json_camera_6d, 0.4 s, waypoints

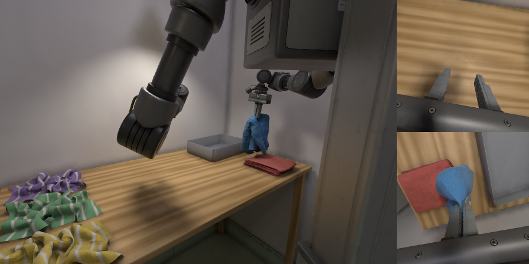R 319 -90 1067, -8 95 29, -62 -28 74, 4. L -167 -6 816, -23 81 54, 86 -9 50, 44. Base. Camera 391, 2 -98 -21
{"right": {"position": [0.319, -0.090, 1.067], "rotation": [-0.783, 0.117, -0.611, -0.617, -0.280, 0.736], "gripper": 0.004}, "left": {"position": [-0.167, -0.006, 0.816], "rotation": [-0.454, -0.582, 0.675, 0.860, -0.088, 0.502], "gripper": 0.044}, "base": [0.000, 0.000, 0.000]}

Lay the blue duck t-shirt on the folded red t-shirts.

{"right": {"position": [0.316, -0.093, 1.070], "rotation": [-0.783, 0.112, -0.612, -0.621, -0.068, 0.781], "gripper": 0.001}, "left": {"position": [-0.167, -0.006, 0.816], "rotation": [-0.454, -0.582, 0.675, 0.860, -0.088, 0.502], "gripper": 0.044}, "base": [0.000, 0.000, 0.000]}
